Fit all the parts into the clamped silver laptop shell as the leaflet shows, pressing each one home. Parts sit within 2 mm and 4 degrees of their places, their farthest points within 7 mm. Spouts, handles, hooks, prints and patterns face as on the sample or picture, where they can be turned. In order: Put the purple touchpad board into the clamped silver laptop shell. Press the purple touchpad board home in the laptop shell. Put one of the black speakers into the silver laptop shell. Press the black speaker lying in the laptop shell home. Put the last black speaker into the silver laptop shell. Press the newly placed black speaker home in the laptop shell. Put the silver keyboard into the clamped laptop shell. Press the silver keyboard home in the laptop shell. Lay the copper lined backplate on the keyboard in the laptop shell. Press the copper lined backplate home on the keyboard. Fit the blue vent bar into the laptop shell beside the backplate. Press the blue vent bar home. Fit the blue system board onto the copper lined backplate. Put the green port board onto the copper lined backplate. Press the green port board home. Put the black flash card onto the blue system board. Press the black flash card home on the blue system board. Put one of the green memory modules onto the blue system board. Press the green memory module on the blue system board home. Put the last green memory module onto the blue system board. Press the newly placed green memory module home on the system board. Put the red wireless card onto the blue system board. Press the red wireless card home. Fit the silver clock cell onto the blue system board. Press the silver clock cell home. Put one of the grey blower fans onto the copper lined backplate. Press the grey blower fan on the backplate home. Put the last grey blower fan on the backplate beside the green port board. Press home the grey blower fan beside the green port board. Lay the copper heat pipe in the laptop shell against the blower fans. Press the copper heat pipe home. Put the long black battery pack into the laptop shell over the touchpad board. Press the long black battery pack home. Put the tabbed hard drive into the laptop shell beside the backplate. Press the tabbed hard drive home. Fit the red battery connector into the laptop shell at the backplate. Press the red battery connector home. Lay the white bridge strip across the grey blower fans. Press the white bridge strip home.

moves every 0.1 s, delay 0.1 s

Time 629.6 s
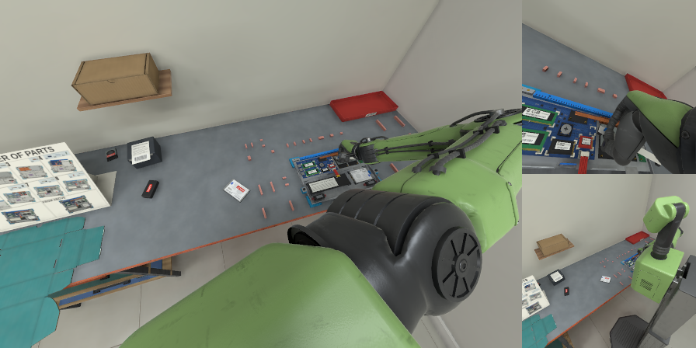C559 R588665372497600505503496600000t518539606i519551608m507545563r490543556e605562301

R498499509505487502500
R498499507505489501500
R499500505504492501500
R499500503502495501500
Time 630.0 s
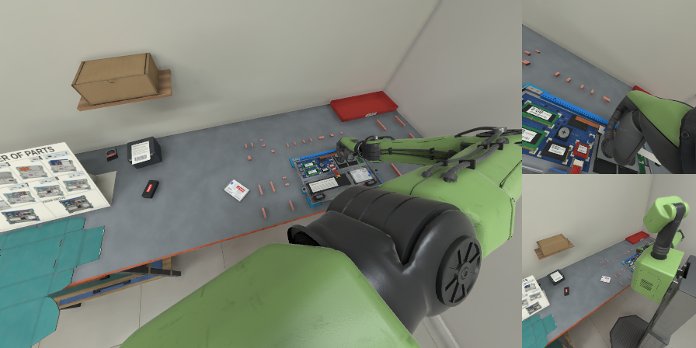C559 R587665375494599510487489599000t518539606i519551608m507545563r490543556e606568297

hold
R499500500500500500500
R500500500t502510495i503489491
hold
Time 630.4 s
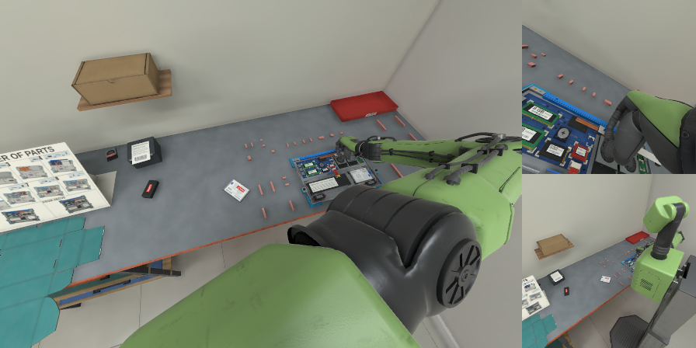C559 R587665376493599511484488598000t518539606i519551608m507545563r490543556e606569296

R500505500e500505500
R500512500e500513500
R500519500e500519500
R500519501e500519501
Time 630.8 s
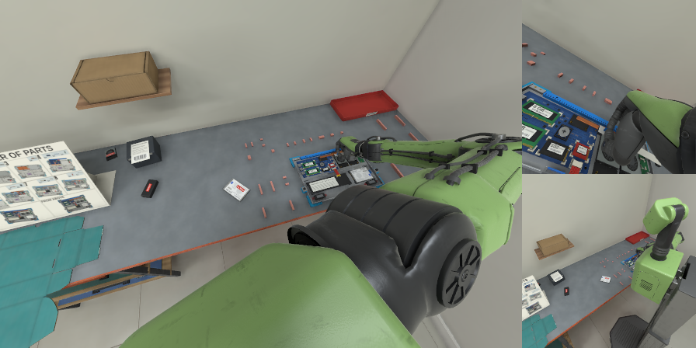C559 R587665376493599511484488598000t518539606i519551608m507545563r490543556e606569296

R499513501e500513501
hold
hold
hold
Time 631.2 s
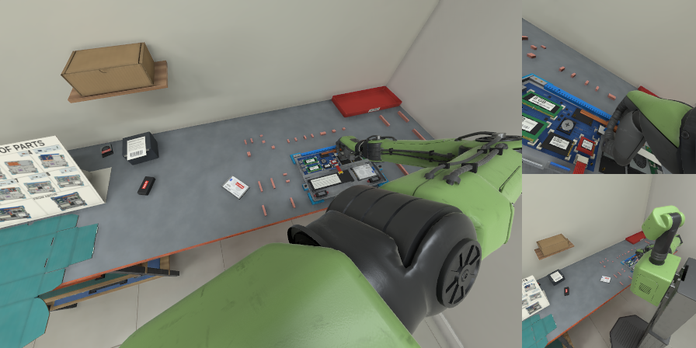C559 R587665376493599511484488598000t518539606i519551608m507545563r490543556e606568297

hold
hold
R501500500501497499500
R501499501501495499500
